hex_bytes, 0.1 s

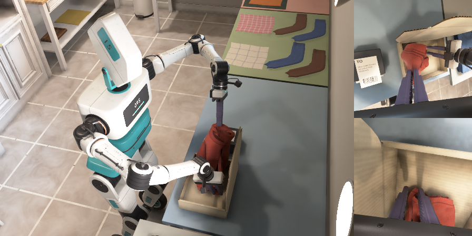R 92 1415 962, 29 95 13, -92 24 30, 25. L 117 1191 1189, -5 89 -44, -28 -44 -85, 5. Base. Camera 1452, -5 69 72, 100 7 0

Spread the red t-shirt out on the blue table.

7FC804826800800800CDC800800800800800800FFF800800800
